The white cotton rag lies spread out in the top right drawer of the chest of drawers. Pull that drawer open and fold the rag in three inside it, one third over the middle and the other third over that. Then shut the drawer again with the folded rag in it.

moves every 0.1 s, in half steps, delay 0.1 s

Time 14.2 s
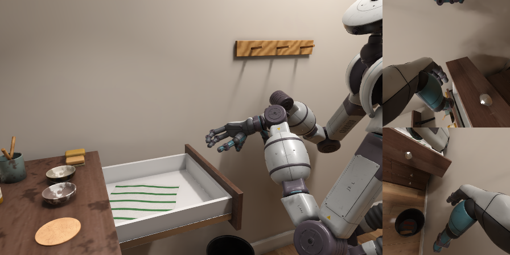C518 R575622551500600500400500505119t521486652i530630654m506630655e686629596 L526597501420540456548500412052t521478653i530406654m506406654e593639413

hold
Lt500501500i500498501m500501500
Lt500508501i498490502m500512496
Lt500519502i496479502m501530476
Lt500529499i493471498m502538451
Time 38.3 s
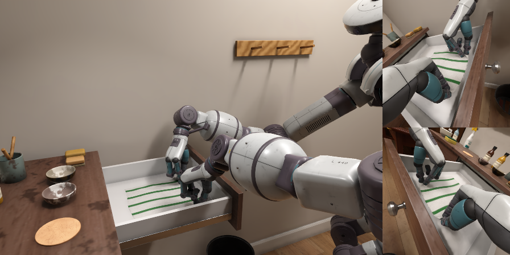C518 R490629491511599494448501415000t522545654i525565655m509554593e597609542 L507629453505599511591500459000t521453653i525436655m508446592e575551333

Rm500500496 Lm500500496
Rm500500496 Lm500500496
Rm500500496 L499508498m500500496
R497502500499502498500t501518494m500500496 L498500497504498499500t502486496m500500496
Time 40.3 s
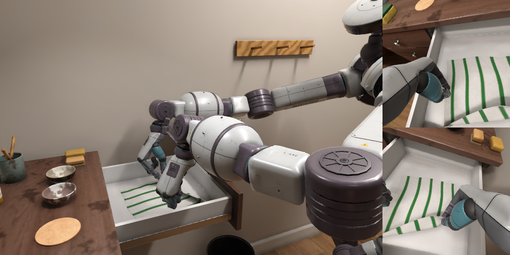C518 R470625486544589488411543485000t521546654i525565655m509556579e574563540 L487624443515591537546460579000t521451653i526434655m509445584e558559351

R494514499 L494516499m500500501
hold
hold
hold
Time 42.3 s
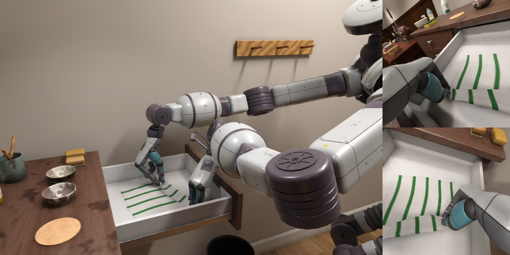C518 R468627486544589489410543488000t521546654i525565655m509556579e573562539 L504629448485599505534500594000t520450652i526437655m509445584e551563362

Lm500500496
L500500500m500499497
Li500515494
L496502498t502486495m500499498
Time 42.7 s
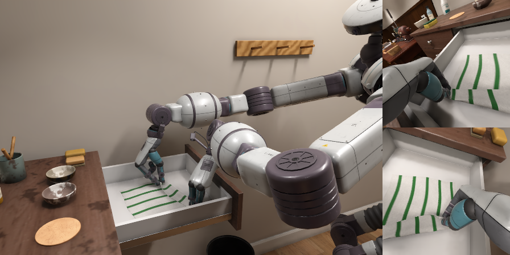C518 R468627486544589489410543488000t521546654i525565655m509556579e573562539 L504629448485599505534500594000t520450653i527437655m509444580e551563362

L487502493
L479504489
L475502487
L476500486
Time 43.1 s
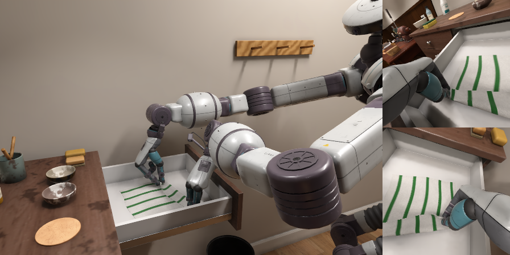C518 R468627486544589489410543488000t521546654i525565655m509556579e573562539 L501629446485599505534500594000t519450652i525436655m509444578e551563361

L477500487t504486496
L483500491
hold
hold
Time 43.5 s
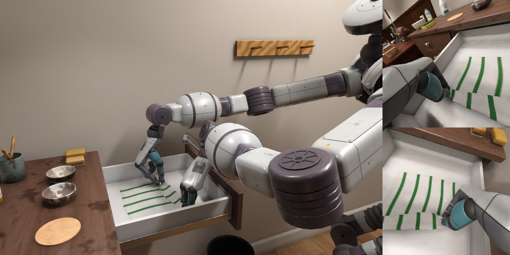C518 R468627486544589489410543488000t521546654i525565655m509556579e573562539 L498629445485599505534500594000t519450653i525436655m509444578e551562360

hold
R500500500 L500492500500508500500t503489496i502512495m500500501
L500482500499518498500t503503499i500496500m500501506
L500478500499528498500t502518501i497480501m500499509
L500484503499536498500t503519501i497475500m500501512
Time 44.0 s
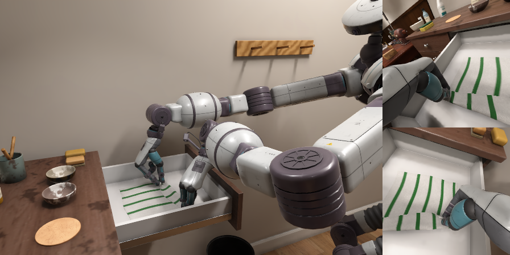C518 R468627486544589489410543488000t521546654i525565655m509556579e573562539 L497627445486599506542500591000t520451652i525434655m509445582e552560358

L500490503499540498500t500521501m499501509
L500494503499540498500t500512500i499489499
L500496503499538498500e518476468
L498496504502538499500m500500501
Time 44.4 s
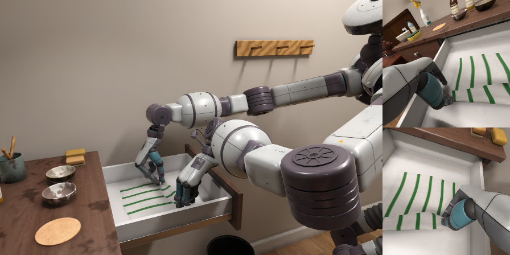C518 R468627486544589489410543488000t521546654i525565655m509556579e573562539 L498625445489599508564501577024t521473654i522411655m508446592e556557352

L498494504502540499500
L500498503500540497500
L498498504499538498500
L498498504500536500500
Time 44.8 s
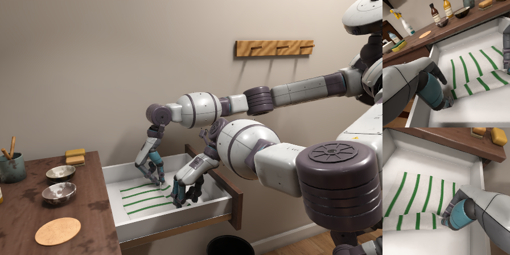C518 R468627486544589489410543488000t521546654i525565655m509556579e573562539 L498624446493599510583500556026t521474653i522410654m508446593e560553347

L497498502502528499500
L498500501502520499500
hold
hold
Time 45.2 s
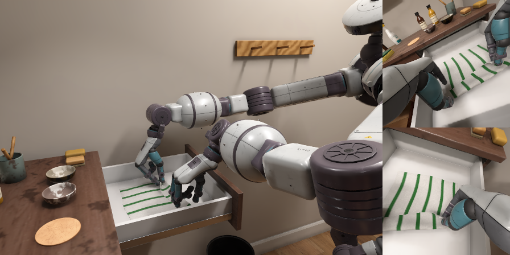C518 R468627486544589489410543488000t521546654i525565655m509556579e573562539 L497624447495599511591500541026t521474653i522410654m508446593e563552343

hold
L502512499
L502522496
L502528496
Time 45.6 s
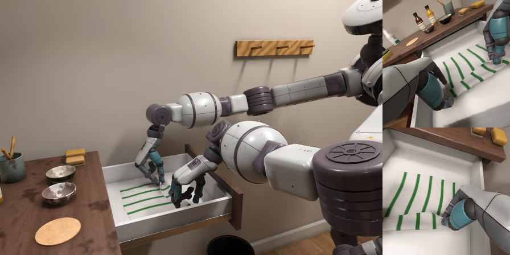C518 R468627486544589489410543488000t521546654i525565655m509556579e573562539 L498626447495599511591500541026t521474653i522410654m508446593e563552343

L500520497
L502512499
hold
hold
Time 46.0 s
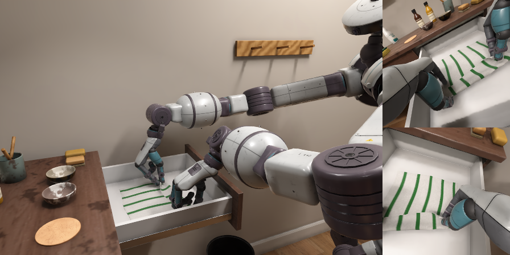C518 R468627486544589489410543488000t521546654i525565655m509556579e573562539 L498629446495599511591500541026t521474653i522410654m508446593e563553343

hold
L501500502t500495500i500502500
L504500502t500494500i500504500
L505500504t500494500
L507500502t500495500i500504501e499492498
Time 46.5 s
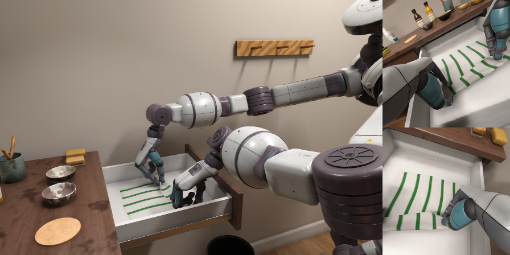C518 R468627486544589489410543488000t521546654i525565655m509556579e573562539 L498629447495599511591500541020t521469654i522413655m508446593e563553343

L507502502t500495500i500504501
L507500502t500495500i501505500
L505500504t500496500i501507500
L505500504t500495500i501508500
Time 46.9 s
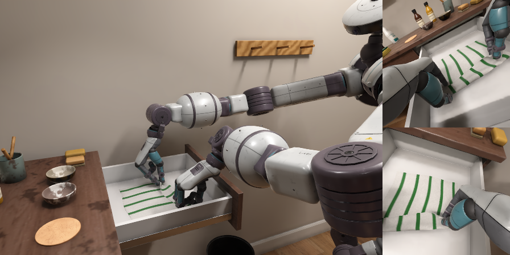C518 R468627486544589489410543488000t521546654i525565655m509556579e573562539 L500629447495599511591500541012t522464654i523418655m508446593e563553343

L505500504t500495500
L508500504t500495500i501507500
L508502504t500495500i501507500
L505502504t500495500i501507500
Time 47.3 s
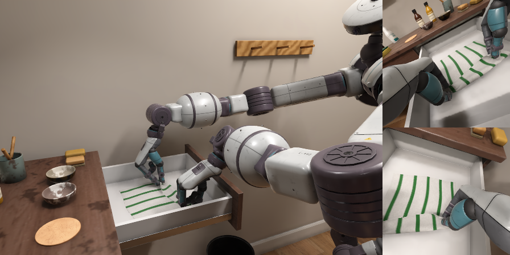C518 R468627486544589489410543488000t521546654i525565655m509556579e573562539 L501629448495599511591500541002t522458654i524426656m508446593e563553343

L505502504t500495500i501508500
L505502504t500495499i501508499
L507502502t499495499i501509498
L507502502t499495500i501508498
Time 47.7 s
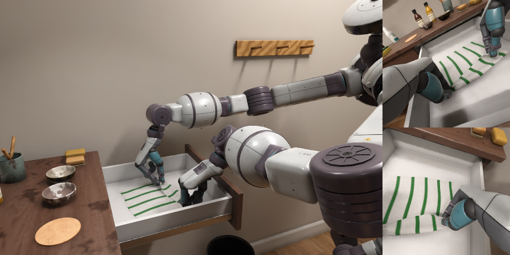C518 R468627486544589489410543488000t521546654i525565655m509556579e573562539 L502629449495599511591500541000t522455654i525434655m508446593e563553344

Lt500497499i501506498
Lt501490497i502511497m500500497
Lt502485495i503517494m500501496
Lt502483494i503518493
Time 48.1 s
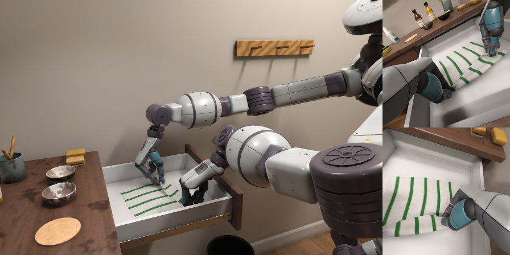C518 R468627486544589489410543488000t521546654i525565655m509556579e573562539 L503629449495599511591500541000t522455654i526435655m508446591e563553344

Lt501483494m500500496
Lm500500496
Lm500500496
Lm500500496
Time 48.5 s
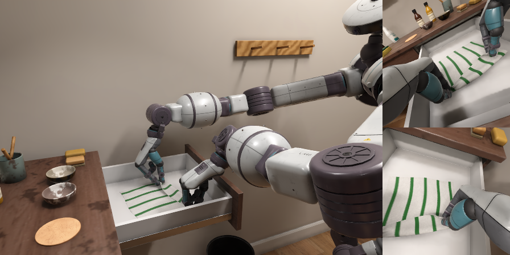C518 R468627486544589489410543488000t521546654i525565655m509556579e573562539 L503629449495599511591500541000t522455654i527436655m508446586e563553344

Lm500500496
Lm501500496
L497496500m501500496
L496486498m500499497
